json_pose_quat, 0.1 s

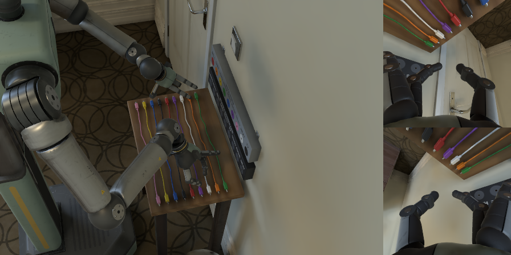R 522 -225 133, 43 -38 -82, 65 76 -1, 27, tips 0 -26 144, 23 102 129, 0 18 145, -23 102 129. L 520 224 131, 43 38 -82, -65 76 1, 28, tips 0 28 145, 23 -100 132, 0 -18 145, -23 -100 132. Base. Camera 241 -971 1551, 17 55 -82, 97 -24 4
{"right": {"position": [0.522, -0.225, 0.133], "rotation": [0.280, 0.329, 0.896, -0.107], "gripper": 0.027, "thumb": [0.000, -0.026, 0.144], "index": [0.023, 0.102, 0.129], "middle": [0.000, 0.018, 0.145], "ring": [-0.023, 0.102, 0.129]}, "left": {"position": [0.520, 0.224, 0.131], "rotation": [0.282, -0.332, 0.894, 0.108], "gripper": 0.028, "thumb": [0.000, 0.028, 0.145], "index": [0.023, -0.100, 0.132], "middle": [0.000, -0.018, 0.145], "ring": [-0.023, -0.100, 0.132]}, "base": [0.000, 0.000, 0.000]}

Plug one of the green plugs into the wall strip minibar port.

{"right": {"position": [0.524, -0.215, 0.121], "rotation": [0.279, 0.329, 0.896, -0.106], "gripper": 0.031, "thumb": [0.000, -0.025, 0.145], "index": [0.023, 0.102, 0.130], "middle": [0.000, 0.023, 0.147], "ring": [-0.023, 0.102, 0.130]}, "left": {"position": [0.522, 0.213, 0.119], "rotation": [0.281, -0.331, 0.894, 0.108], "gripper": 0.031, "thumb": [0.000, 0.025, 0.145], "index": [0.023, -0.103, 0.129], "middle": [0.000, -0.023, 0.147], "ring": [-0.023, -0.103, 0.129]}}
